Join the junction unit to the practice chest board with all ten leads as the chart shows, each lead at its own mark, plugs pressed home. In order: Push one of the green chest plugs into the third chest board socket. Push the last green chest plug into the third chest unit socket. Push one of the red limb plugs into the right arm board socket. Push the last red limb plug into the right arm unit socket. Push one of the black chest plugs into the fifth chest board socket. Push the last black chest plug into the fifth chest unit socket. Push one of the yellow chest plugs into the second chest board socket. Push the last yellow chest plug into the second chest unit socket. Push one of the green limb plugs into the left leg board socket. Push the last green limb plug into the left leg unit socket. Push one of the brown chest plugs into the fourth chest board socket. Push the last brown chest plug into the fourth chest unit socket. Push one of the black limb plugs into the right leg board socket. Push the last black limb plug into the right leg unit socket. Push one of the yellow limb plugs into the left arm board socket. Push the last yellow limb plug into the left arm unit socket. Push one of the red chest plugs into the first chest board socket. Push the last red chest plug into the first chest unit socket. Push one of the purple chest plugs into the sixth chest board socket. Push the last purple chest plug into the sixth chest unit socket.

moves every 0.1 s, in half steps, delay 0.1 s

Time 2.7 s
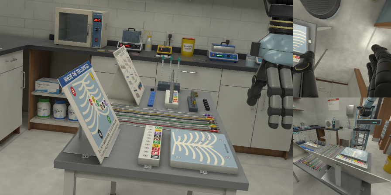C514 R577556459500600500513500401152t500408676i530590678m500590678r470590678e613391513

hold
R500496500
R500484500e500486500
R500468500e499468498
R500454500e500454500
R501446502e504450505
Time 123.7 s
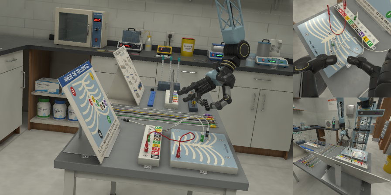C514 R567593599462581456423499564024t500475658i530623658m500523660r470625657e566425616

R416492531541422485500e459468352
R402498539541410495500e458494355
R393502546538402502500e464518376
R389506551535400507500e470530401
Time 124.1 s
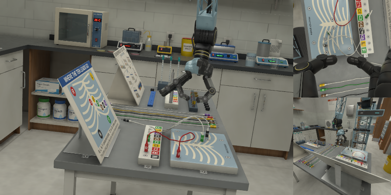C514 R552591605491594466401496516024t500475658i530623658m500523660r470625657e558417589

R386506554530400510500e476532430
R386510554525400514500
R382512556519398519500
R382516559514398519500
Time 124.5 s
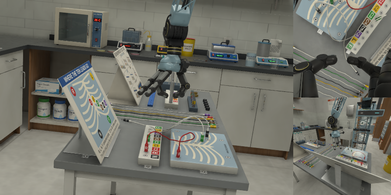C514 R531592616502599483415493448024t500475658i530623658m500523660r470625657e553424575

R379520561509400519500e493552545
R380530560505406516500
R395552557501422512500
R416576544498442507500
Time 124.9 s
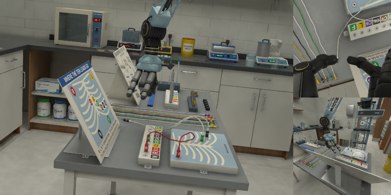C514 R507596628500599489470490405024t500475658i530623658m500523660r470625657e551435582

R444584528498464504500
R463572517500478503500
R480550510500488503500
R489534505
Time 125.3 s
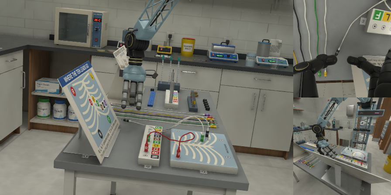C514 R494611635502599488501488401024t500475658i530623658m500523660r470625657e550457589

hold
R499506498
R499500498501500502500
hold
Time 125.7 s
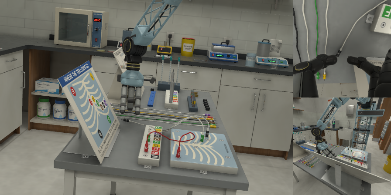C514 R492615635502599488503488401024t500475658i530623658m500523660r470625657e550462591

hold
hold
R500510500500496500500
R497522500500492500500e505518514
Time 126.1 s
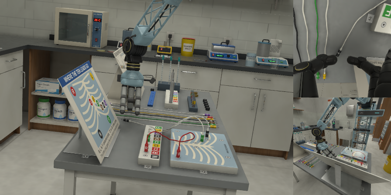C514 R492615635502599488503488401024t500475658i530623658m500523660r470625657e550462590

R497540500500490500500e505538516
R497550502500492500500e505552511
R500550500
R497536500
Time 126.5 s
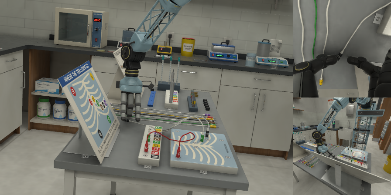C514 R492624635503599488509488401024t500475658i530623658m500523660r470625657e551470593

R500522500
R503516500
R500510500
hold
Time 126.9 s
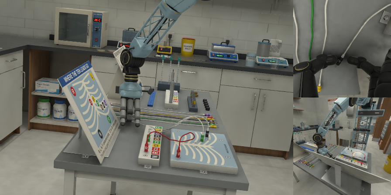C514 R492628635503599488509488401024t500476657i530623658m500523660r470625657e552476593

hold
hold
hold
Rt500499502
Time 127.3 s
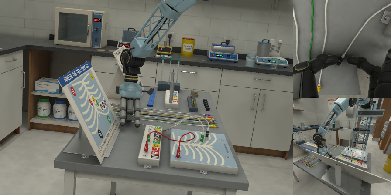C514 R492628636503599489509489401023t500476657i530623658m500523660r470625657e552476593

hold
Rt500502501m500498500
Rt500504501m500495500
hold
Rt500504501m500495500
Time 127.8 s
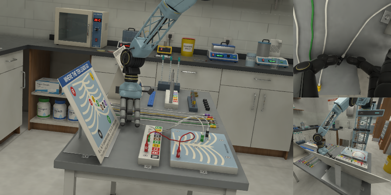C514 R492628636502599489509489401018t500478657i530623658m500520660r470625657e552476593

Rm500495500
Rt500503500m500495500
Rt500503500m500495500
Rt500504500m500495500
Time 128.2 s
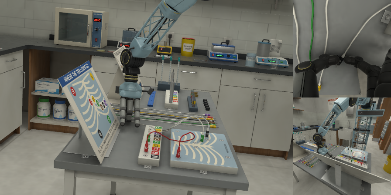C514 R492628636502599489509489401010t500481658i530623658m500514660r470625657e552476593

Rt500502499i500500499m500495498r500499501
Rt500503498i500499501m500494496r500497503
R500502500i500498502m500495497r500496503
R500496500r500496503
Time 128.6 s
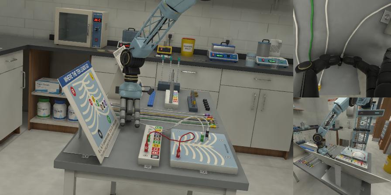C514 R492628635503599489509488401005t500483657i530621661m500511659r470623658e552476593

R500490500
R500480500t500503499i500499500m500496498r500496503
R500468500i500499501m500495498r500495504
R502454499t500504499i500499501m500494498
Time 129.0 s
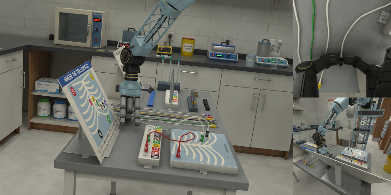C514 R492626635502599488509488401004t500483657i530619662m500511659r470619662e551474593

R502446499i500496503m500493497r500496503
R500450500t500505498i500498502m500492496
R500464500t500506497m500491495r500497502e500466503
R500482500t500507497i500498501m500490495e499482506
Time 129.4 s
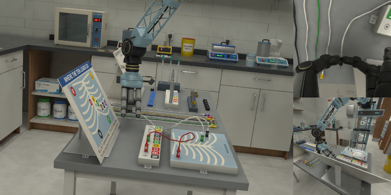C514 R492616635502599488509488401004t500483658i530617663m500510659r470614665e550464591

Ri500498501m500489494r500497502e500492503
R502500499t500508496i500498502
Ri500495503m500487493r500498502
hold
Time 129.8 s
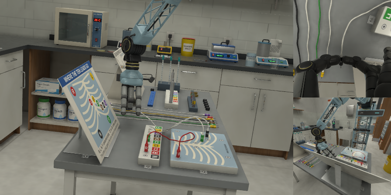C514 R492615635502599488509488401003t500484658i530616664m500511660r470611667e551462592

R502494499t500509495i500497502m500485491r500497502
R504486495500504497500t500510495i500497502r500498501
R508470487500510490500
R512454479503518483500t500510494i500496502m500483490r500498501
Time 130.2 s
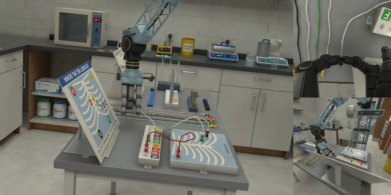C514 R492613635504599488507488401003t500484658i530610668m500510660r470609669e550461591

R518436464501528474500
R529426452498538464500t500511493i500497502m500482488r500497502
R542440432495550452500
R551466418488562442500t500512493i500497502m500481487r500497502e496542481
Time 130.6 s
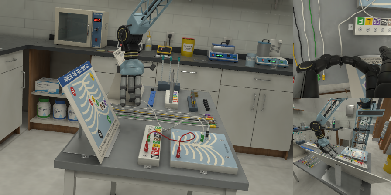C514 R497600627519597486484489402003t500484658i530606670m500510660r470607670e548456581

R560492402480568438500e502564516
R560502396471570440500t500513492i500497501m500479486r500497501
R553506392462572444500
R540504389455572449500i500498501m500478485r500497501
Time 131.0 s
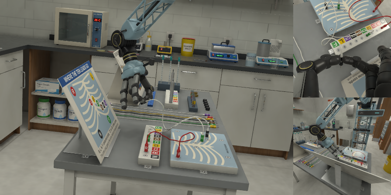C514 R509597607542581458438492422003t500484658i530603672m500510660r470603672e548464581

R530508392451568457500t500514491i500498501m500477484r500498501
R523508396452562465500e519546560
R518518410461550477500t500515491i500497502m500476483r500498501
R512530432471536487500
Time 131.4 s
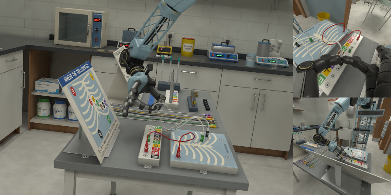C514 R514599585533552421409496459003t500484658i530601673m500510661r470601673e551475591

R507534455481522494500t500516490i500497502m500475481r500497502
R503528473488512497500
R501514487494506499500i500498501m500473480r500497502
hold
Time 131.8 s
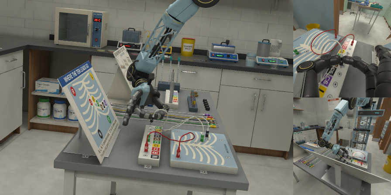C514 R515604576524541412404496472003t500484658i530598675m500511661r470598675e553482595

Rt500517489i500497501m500473479r500497501
hold
hold
hold
R500514500
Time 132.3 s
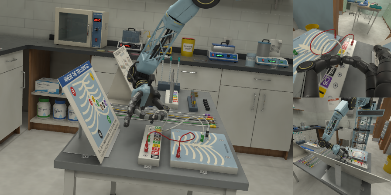C514 R515604576524540412404496472003t500484658i530595676m500511661r470595676e553483595

R500530503
R502542506
R499542508
R499532506
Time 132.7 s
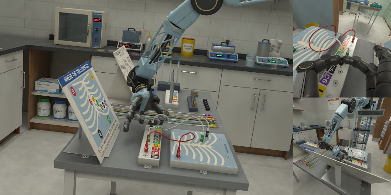C514 R515610577524540412404496472003t500484658i530595676m500511661r470595676e555489596

R500522500
R502512499
R502512499500502500500
R498508501
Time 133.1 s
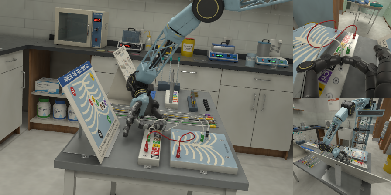C514 R515615577524540412404496472003t500484658i530595676m500511661r470595676e557495597

R500508503
R499506506
R497506510
R498506514
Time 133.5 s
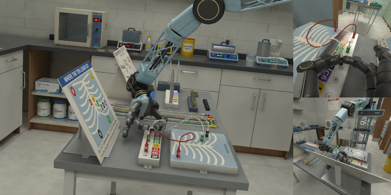C514 R515615577523540411404496473003t500485658i530595676m500510661r470595676e557497597

R496506515
R496506518
R496506518
R496506518t500518488m500472480
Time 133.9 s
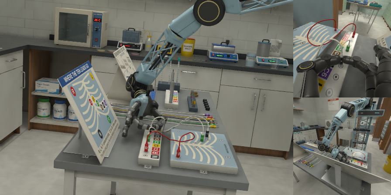C514 R514615579524540411404496473003t500484658i530595676m500510661r470595676e558498598

R496506515
R497504512
hold
R500502507
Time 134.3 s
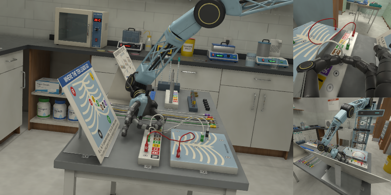C514 R514616581524540411404496473003t500484659i530595676m500510661r470595676e559500600

hold
hold
R499494506
R499486506t500520487m500471478
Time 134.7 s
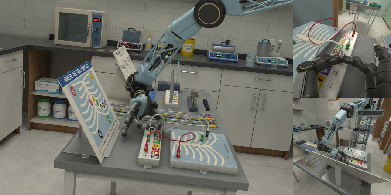C514 R514616581523539411404496473003t500484659i530595676m500511661r470595676e559500600

R500472503
R502464499
R506458481e480436490
R509458471e479434481
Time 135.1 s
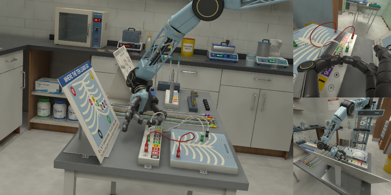C514 R514610581523540411404496473001t500485659i530595676m500510661r470595676e557494599

R507466472e483446480
R506478481
hold
R500496497
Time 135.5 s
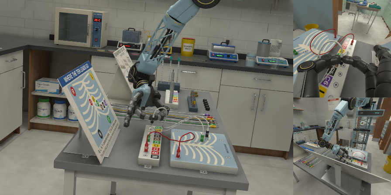C514 R516604576523540411404496473002t500485659i530595676m500510661r470595676e554483596

hold
hold
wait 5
R500518503
R499536506
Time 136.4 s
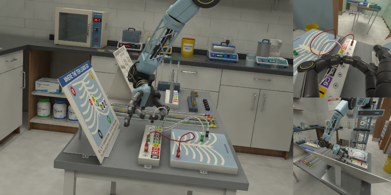C514 R516604576523540411404496473002t500485659i530595676m500510661r470595676e553483595

R499546508
R498542507
R498532504
R500522500
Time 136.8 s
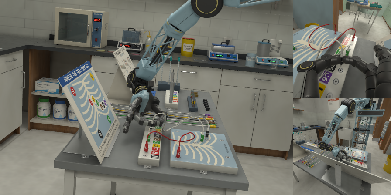C514 R515612577524540412404496472002t500485659i530595676m500510661r470595676e556492597

R500514500
R500510500
R500510503
R500512503
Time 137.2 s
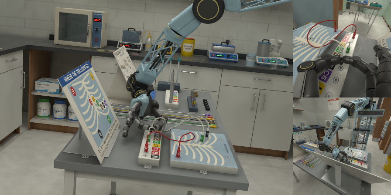C514 R515615577524540411404496473002t500485659i530595676m500510661r470595676e557496597

R499512508
R498512511
R498512514
R498512514
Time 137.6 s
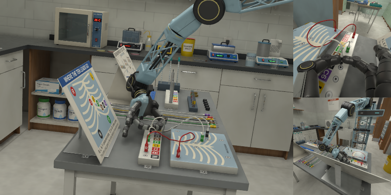C514 R515615578523540411404496473002t500485659i530595676m500510661r470595676e558497598

R497512517
R496510515
R496510515
R498508514
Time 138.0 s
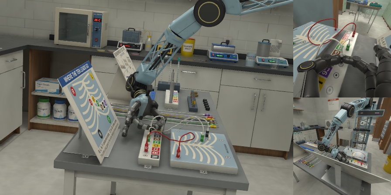C514 R514616580524540411404496473002t500485659i530595676m500510662r470595676e559499599

hold
hold
hold
hold
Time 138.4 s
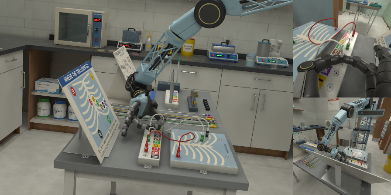C514 R514616581524540411404496473002t500485659i530595676m500510662r470595676e559500600

hold
hold
hold
hold
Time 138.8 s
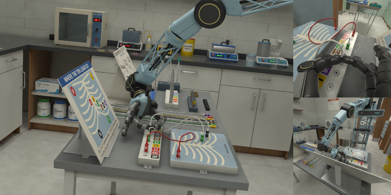C514 R514616581523540411404496473002t500485659i530595676m500510662r470595676e560501600

R501506502
R502504499
R500508497
R502510499
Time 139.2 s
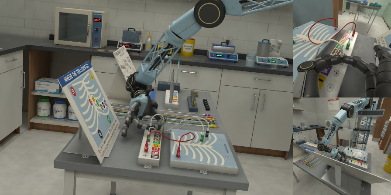C514 R514616581523540411404496473002t500485659i530595676m500510662r470595676e559500600

R500512500
R500512503
R500512503
R498512504
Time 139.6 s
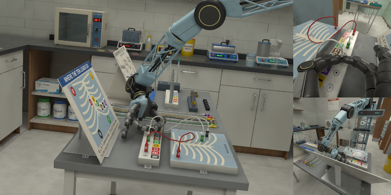C514 R514618581523540411404496473002t500485659i530595676m500510662r470595676e560502600

hold
hold
hold
Rt500517488i500503499m500473480r500503499
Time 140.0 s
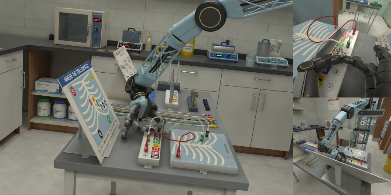C514 R514619581524540411404496473002t500485659i530595676m500510662r470595676e561503600

R498502501501500502500t500509493i500514493m500486489r500514493
Rt500498497i500517491m500502496r500517491
Rt500495498i500520487m500508498r500520487
R498502504t500494499i500516489m500509499r500516489
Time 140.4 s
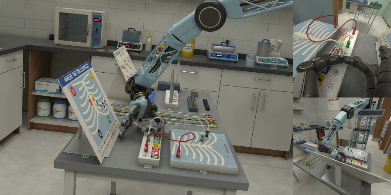C514 R514619580523540411404496473005t500483658i530609669m500511660r470609669e560503600

Ri500513490r500513490
Rt500498500m500503500
R502500499
Rm500499500
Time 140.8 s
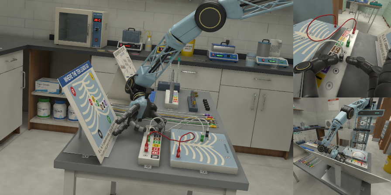C514 R514619581523540412404496473017t500479657i530624658m500519660r470624658e561504600

hold
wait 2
R500494497507500500500
R500484497521500502500
R499472496532500504500
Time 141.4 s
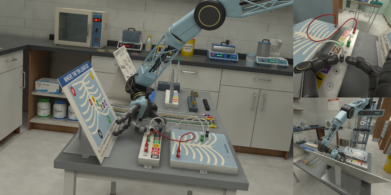C514 R514619581523543413404497473016t500479657i530624657m500518660r470624658e560502599

R502468493537500503500
R502470493534500502500
hold
hold
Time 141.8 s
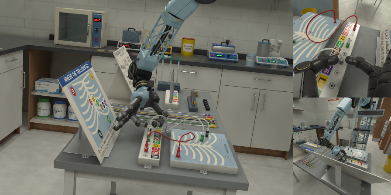C514 R514613580521562424404500474016t500479657i530624657m500518660r470624658e551479588

R501502502502498499500
hold
hold
R502500499
